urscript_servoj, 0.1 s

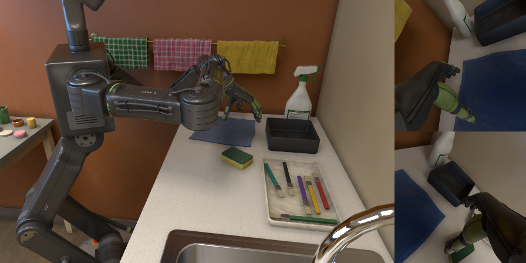R joints 91 39 -84 107 55 -89 80, 538 -147 1041, 1 1 -100, 97 -23 1, 96, tips 15 -12 123, 21 106 124, 4 106 125, -13 107 122, -28 104 102. L joints 44 -5 -21 92 -2 -101 21, 578 68 982, 0 0 -100, -100 0 0, 96, tips 15 12 123, 21 -106 124, 4 -106 125, -13 -107 122, -28 -104 102. Torso joints 444. Base. Camera 111 -1032 1483, 25 85 -46, 96 -28 0
servoj([1.5814, 0.6763, -1.4731, 1.8636, 0.9586, -1.5454, 1.3971]) # right
rq_move(0) # right
set_thumb([0.015, -0.012, 0.123]) # right
set_index([0.021, 0.106, 0.124]) # right
set_middle([0.004, 0.106, 0.125]) # right
set_ring([-0.013, 0.107, 0.122]) # right
set_little([-0.028, 0.104, 0.102]) # right
servoj([0.7684, -0.0794, -0.3589, 1.6117, -0.0327, -1.7543, 0.3595]) # left
rq_move(0) # left
set_thumb([0.015, 0.012, 0.123]) # left
set_index([0.021, -0.106, 0.124]) # left
set_middle([0.004, -0.106, 0.125]) # left
set_ring([-0.013, -0.107, 0.122]) # left
set_little([-0.028, -0.104, 0.102]) # left
set_torso([0.444])
set_base([0.000, 0.000, 0.0000])

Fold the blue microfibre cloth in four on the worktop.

servoj([1.5829, 0.6709, -1.4735, 1.8581, 0.9688, -1.5636, 1.4078]) # right
servoj([0.7672, -0.0795, -0.3589, 1.6114, -0.0332, -1.7527, 0.3595]) # left
set_base([0.000, 0.000, -0.0002])
